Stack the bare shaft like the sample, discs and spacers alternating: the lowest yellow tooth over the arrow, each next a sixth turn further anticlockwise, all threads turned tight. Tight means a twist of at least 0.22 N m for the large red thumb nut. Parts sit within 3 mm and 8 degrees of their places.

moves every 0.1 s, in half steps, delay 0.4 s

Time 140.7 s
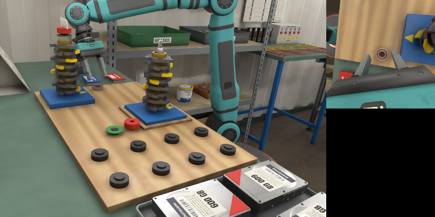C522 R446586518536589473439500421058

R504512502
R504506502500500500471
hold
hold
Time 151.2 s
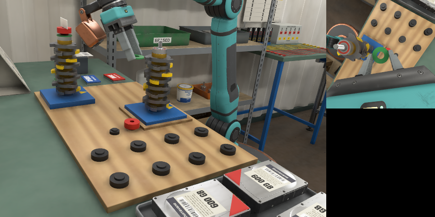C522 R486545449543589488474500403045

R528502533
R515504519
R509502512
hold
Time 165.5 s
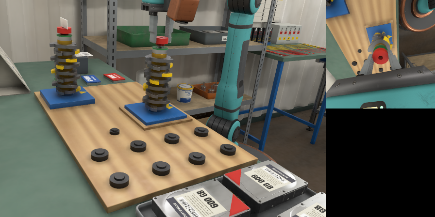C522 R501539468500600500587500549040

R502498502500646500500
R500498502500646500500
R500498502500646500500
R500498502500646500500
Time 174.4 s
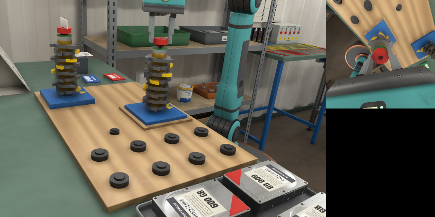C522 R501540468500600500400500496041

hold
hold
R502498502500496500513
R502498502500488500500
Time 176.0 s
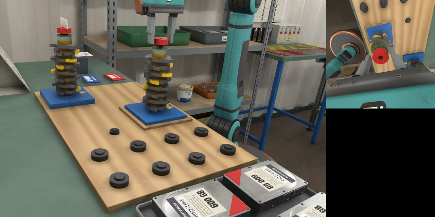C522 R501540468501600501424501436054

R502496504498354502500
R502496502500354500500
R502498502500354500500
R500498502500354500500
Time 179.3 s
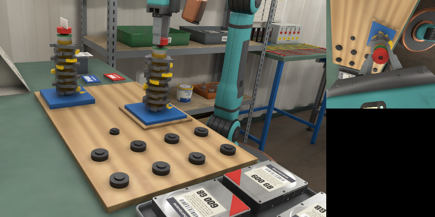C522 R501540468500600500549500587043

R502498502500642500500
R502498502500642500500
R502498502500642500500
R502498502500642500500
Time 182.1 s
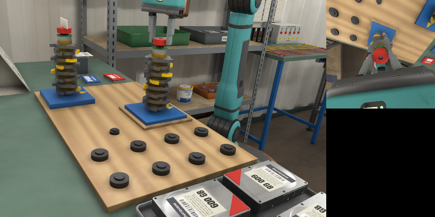C522 R501540467500600500410500543045

R502496502500384500500
R502496502500364500500
R502496502500356500500
R502498502500354500500
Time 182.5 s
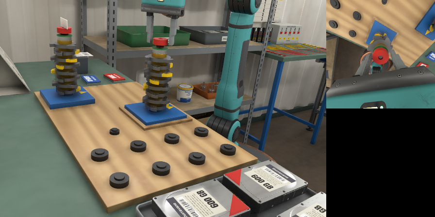C522 R501540468500600500403500525054

R502498504498354500500
R500498504498354500500
R500498504498352500500
R500498502498352502500
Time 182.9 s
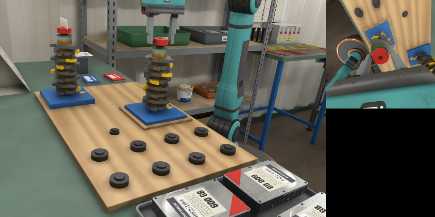C522 R501540467500600501412501452054

R502498502500352502500
R502496502500354500500
R502496504500354500500
R500498502500354500500
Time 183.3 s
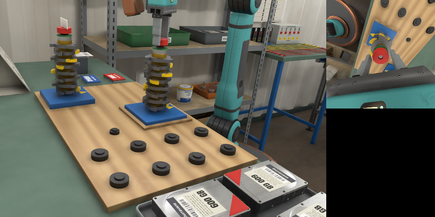C522 R501540468500600500476500403054

R502498504498352500500
R502498502498352500500
R502496502500354500500
R500498502500354500500
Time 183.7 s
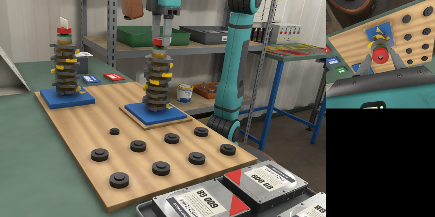C522 R501540468500600501555500417054

R500498502500354500500
R500498504500352498500
R502496504500352498500
R502496504500352500500
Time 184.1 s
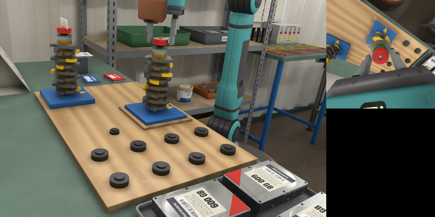C522 R501540467499600500599501485054

R502498502500354500500
R502498502500354500500
R500498502500362500500
R500498502500400500500
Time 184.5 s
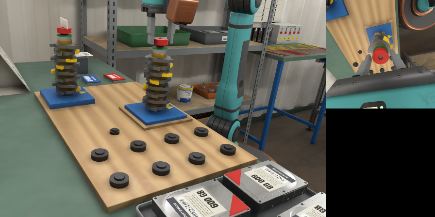C522 R501540468500600500578500563054

R500498502500444500500
hold
hold
hold
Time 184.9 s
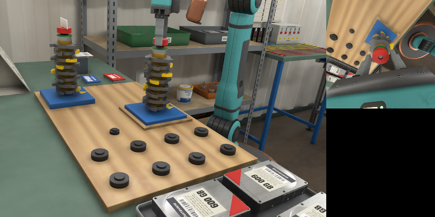C522 R501540468500600500508500600054

R502496504
R502496504500500500474
hold
hold
hold
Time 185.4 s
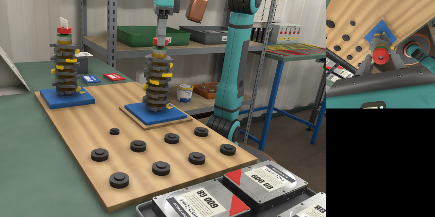C522 R501540467500600500492500600054

R502498502500524500500
R502498502500566500500
R502498502500608500500
R500498502500632500500
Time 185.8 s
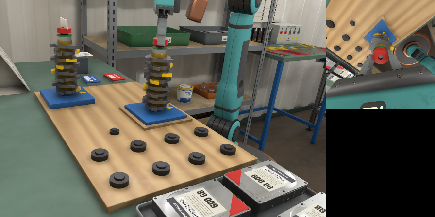C522 R501540468500600500492500600042

R500498502500640500500
R500498502500642500500
R500498502500642500500
R500498504500642500500
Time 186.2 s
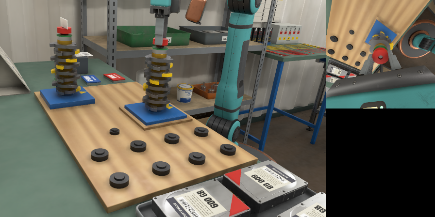C522 R501540468500600500530500595040

R502498504500642500500
R502498504500642500500
R502498504500642500500
R502498504500642500500
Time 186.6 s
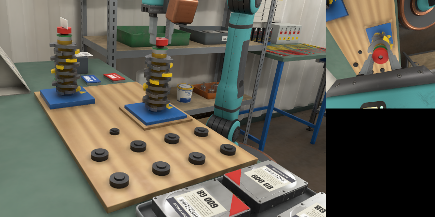C522 R501540467500600500589500545040

R502498504500642500500
R502498504500644500500
R502498504500644500500
R502498504500642500500
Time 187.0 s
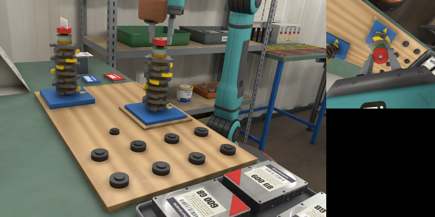C522 R501540467500600500594500467040

R502498502500642500500
R502498502500642500500
R502498502500642500500
R502498502500642500500
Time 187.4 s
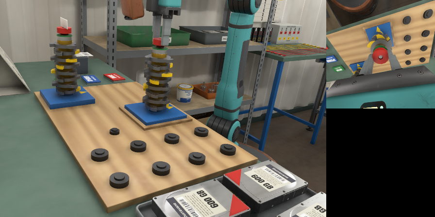C522 R501540468500600500541500409040

R502498502500642500500
R502498502500642500500
R502498502500642500500
R502498502500644500500
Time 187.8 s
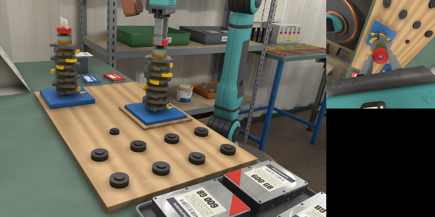C522 R501540468500600500463500407040

R502498502500644500500
R502498502500644500500
R502498502500618500500
R502498502500576500500
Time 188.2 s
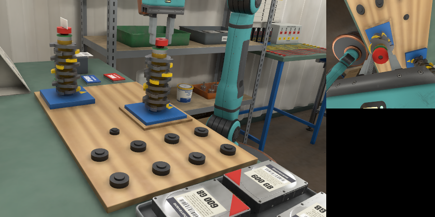C522 R501540468500600500408500462040

hold
hold
hold
hold
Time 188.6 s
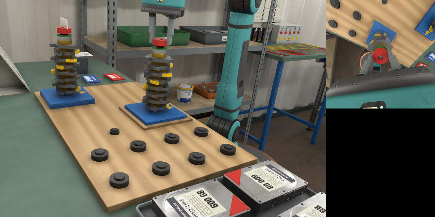C522 R501541468500600500406500535040

R502498502500494500514
R502498502500488500500
R500498502500468500500
R500498502500448500500
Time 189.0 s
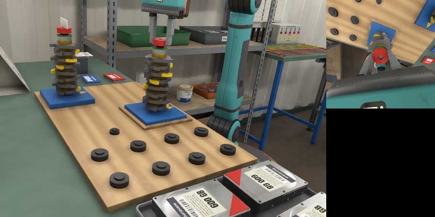C522 R501541468500600500410500543040

R500498504500414500500
R502498504500386500500
R502496504500366500500
R502496502500358500500
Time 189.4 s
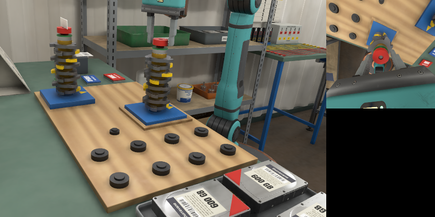C522 R501541467500600500406500534054

R502496502500356500500
R500498502500356500500
R500498502498356500500
R500498502498356500500
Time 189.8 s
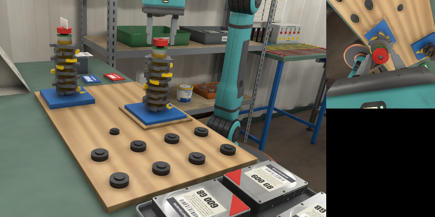C522 R501541468500600500404500472054

R502498504498356500500
R502498504500356500500
R502498504500356500500
R502498502500356500500
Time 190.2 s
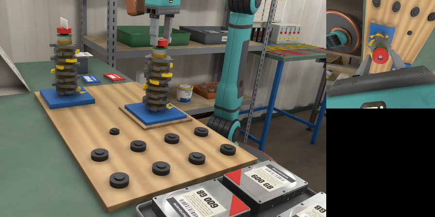C522 R501541467500600500454500411054

R502498502498356500500
R502496502498356500500
R500496502498356500500
R500496502500356500500
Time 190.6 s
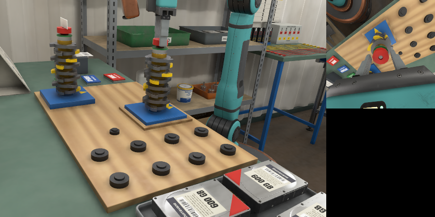C522 R501541468500600501533501406054

R500498504500356500500
R502498504500356500500
R502498504500356500500
R502498502500356500500
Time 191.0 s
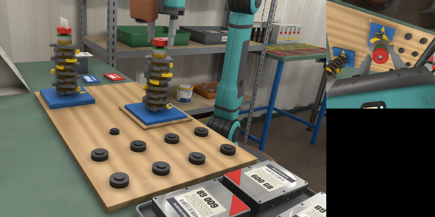C522 R501541467500600500592500460054

R500498502500356498500
R500498502500356498500
R500498502500356498500
R502496502500356500500
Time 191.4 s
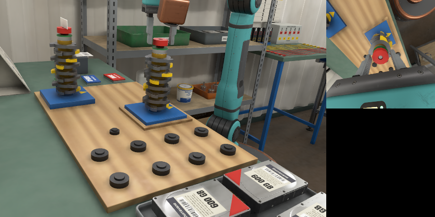C522 R501541468500600500592500539054

R502496502500360500500
R502496504500392500500
R502498504500436500500
hold
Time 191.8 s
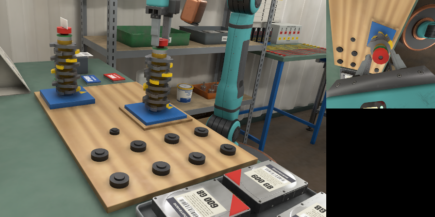C522 R501541468500600500535500594054

hold
hold
hold
R500498502500502500474
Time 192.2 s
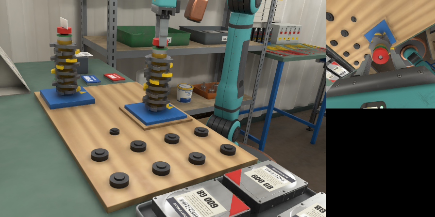C522 R501541468500600500479500598054

hold
hold
hold
R500498502500516500500
R500498502500556500500
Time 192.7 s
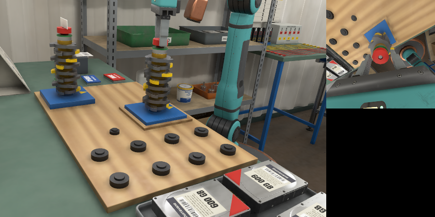C522 R501541468500600500478500597053

R500498502500596500500
R500498502500624500500
R500498502500634500500
R500498502500638500500
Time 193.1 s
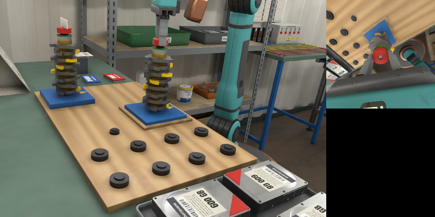C522 R501541468500600500479500598042

R500498502500638500500
R502498502500638500500
R502498504500638500500
R502498504500640500500
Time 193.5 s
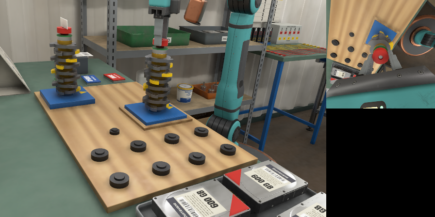C522 R501541468501600500538500593042

R502498504500638500500
R502498504500638500500
R502498504500638500500
R502498504500638500500
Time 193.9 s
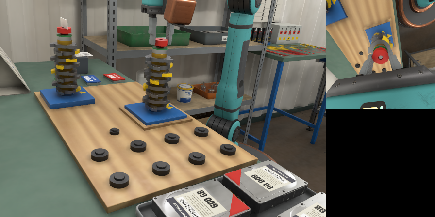C522 R501541467500600500592500540042

R502498504500638500500
R502498504500638500500
R502498502500638500500
R502498502500638500500
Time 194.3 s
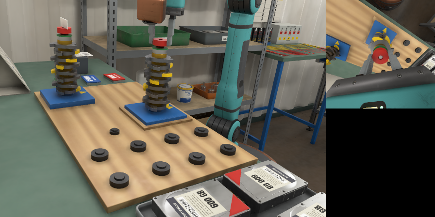C522 R501541467500600500593500464042

R502498502500628500500
R502498502500604500500
R502498502500580500500
R502498502500564500500
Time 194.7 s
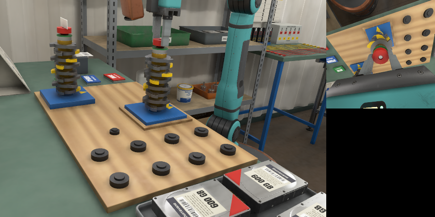C522 R501541468500600500541500409042

R502498502500558500500
R502498502500556500500
R502498502500554500500
R502498502500554500500
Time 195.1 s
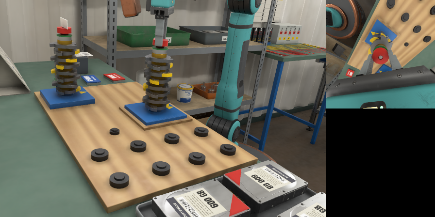C522 R501541468500600500478500402042

R502498502500556500500
R502498502500556500500
R502498502500554500500
R502498502500542500500
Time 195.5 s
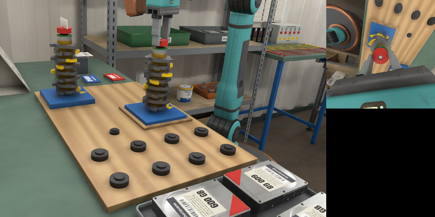C522 R501541468500600500449500414042

R502498502500532500500
R500498502500492500500
hold
R500498504500484500500
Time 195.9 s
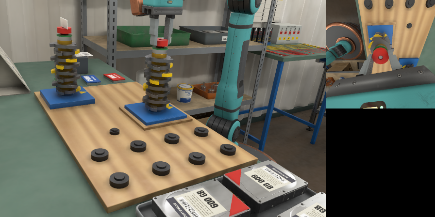C522 R501541468500600500426500433042

hold
hold
R502498502500500500516
hold
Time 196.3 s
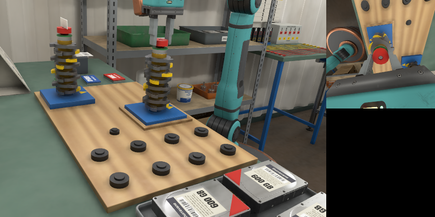C522 R501541467500600500423500437042

hold
hold
R500490504500498500512
R500472504
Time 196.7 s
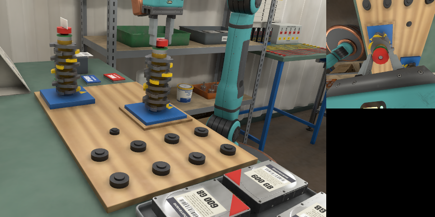C522 R501541468500600500424500435056

R500446502
R502416502
R502400502
R502406504
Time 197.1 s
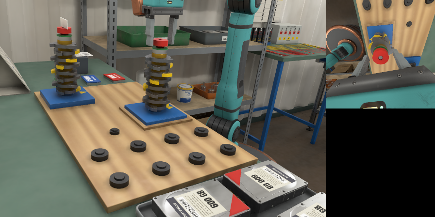C522 R501541467500600501424500435070

R502428504
R502456502
hold
hold
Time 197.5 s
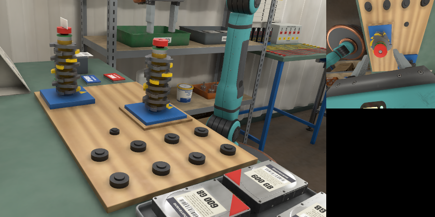C522 R501530467500600501425500434070

hold
hold
R500498504
hold
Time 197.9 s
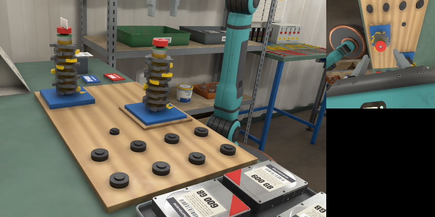C522 R501521467500600501425500434070

hold
hold
hold
hold
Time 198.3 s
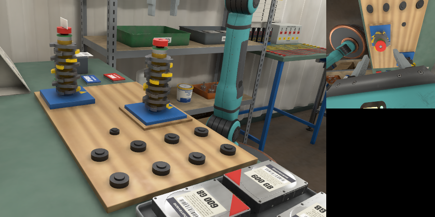C522 R501521467500600501425500434070

hold
hold
hold
hold
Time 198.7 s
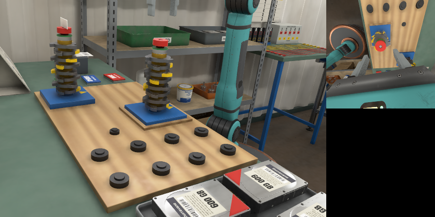C522 R501521467500600501425500434070

done
